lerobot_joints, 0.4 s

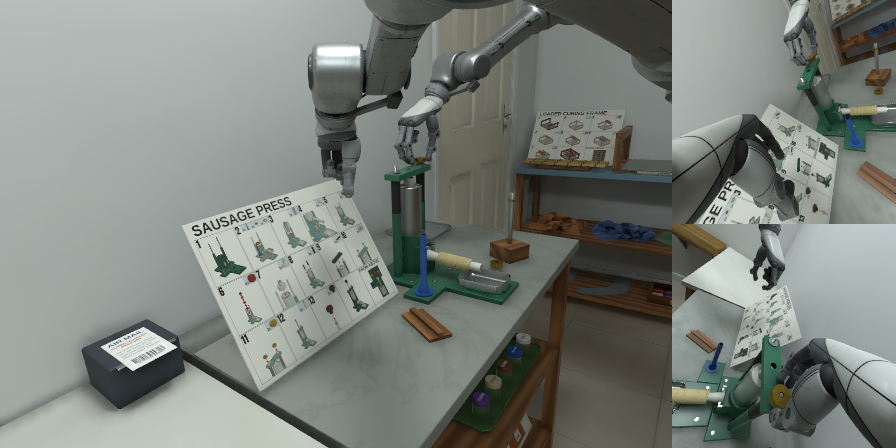R joints 113 53 -112 109 110 -24 3, 646 -54 1029, 1 0 -100, 45 89 0, 38, tips 14 23 134, 26 78 135, 7 77 135, -11 44 71. L joints 95 89 -98 123 97 -36 6, 592 304 1023, 0 -1 -100, -71 71 0, 19, tips 16 -26 122, 17 -75 124, 7 -47 80, -11 -44 71. Torso joints 692. Base. Camera 109 899 1202, 63 -72 -30, -77 -64 -7
{"right_j1.pos": 113.0, "right_j2.pos": 53.3, "right_j3.pos": -111.9, "right_j4.pos": 108.8, "right_j5.pos": 110.1, "right_j6.pos": -24.1, "right_j7.pos": 3.1, "right_grip.pos": 36, "right_thumb_x.pos": 14.1, "right_thumb_y.pos": 23.5, "right_thumb_z.pos": 134.0, "right_index_x.pos": 25.9, "right_index_y.pos": 77.6, "right_index_z.pos": 135.1, "right_middle_x.pos": 6.5, "right_middle_y.pos": 77.3, "right_middle_z.pos": 135.0, "right_ring_x.pos": -11.0, "right_ring_y.pos": 43.7, "right_ring_z.pos": 71.5, "left_j1.pos": 94.9, "left_j2.pos": 88.9, "left_j3.pos": -98.1, "left_j4.pos": 122.7, "left_j5.pos": 96.9, "left_j6.pos": -36.0, "left_j7.pos": 6.2, "left_grip.pos": 19, "left_thumb_x.pos": 15.6, "left_thumb_y.pos": -25.6, "left_thumb_z.pos": 122.3, "left_index_x.pos": 17.2, "left_index_y.pos": -75.4, "left_index_z.pos": 124.0, "left_middle_x.pos": 7.1, "left_middle_y.pos": -46.8, "left_middle_z.pos": 80.4, "left_ring_x.pos": -10.8, "left_ring_y.pos": -43.9, "left_ring_z.pos": 71.2, "t1.pos": 691.8, "forward.pos": 0.0, "left.pos": 0.0, "turn_left.pos": 0.0}

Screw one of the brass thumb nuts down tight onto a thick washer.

{"right_j1.pos": 94.4, "right_j2.pos": 48.4, "right_j3.pos": -81.7, "right_j4.pos": 87.7, "right_j5.pos": 132.0, "right_j6.pos": -62.4, "right_j7.pos": -54.8, "right_grip.pos": 36, "right_thumb_x.pos": 14.1, "right_thumb_y.pos": 24.1, "right_thumb_z.pos": 134.2, "right_index_x.pos": 25.9, "right_index_y.pos": 77.6, "right_index_z.pos": 135.1, "right_middle_x.pos": 6.5, "right_middle_y.pos": 77.0, "right_middle_z.pos": 134.9, "right_ring_x.pos": -11.0, "right_ring_y.pos": 43.7, "right_ring_z.pos": 71.6, "left_j1.pos": 94.9, "left_j2.pos": 88.9, "left_j3.pos": -98.1, "left_j4.pos": 122.7, "left_j5.pos": 97.0, "left_j6.pos": -35.9, "left_j7.pos": 6.1, "left_grip.pos": 19, "left_thumb_x.pos": 15.7, "left_thumb_y.pos": -25.7, "left_thumb_z.pos": 122.3, "left_index_x.pos": 17.3, "left_index_y.pos": -74.8, "left_index_z.pos": 123.9, "left_middle_x.pos": 7.1, "left_middle_y.pos": -46.8, "left_middle_z.pos": 80.1, "left_ring_x.pos": -10.8, "left_ring_y.pos": -43.8, "left_ring_z.pos": 70.7, "t1.pos": 692.3, "forward.pos": 0.0, "left.pos": 0.0, "turn_left.pos": 0.0}
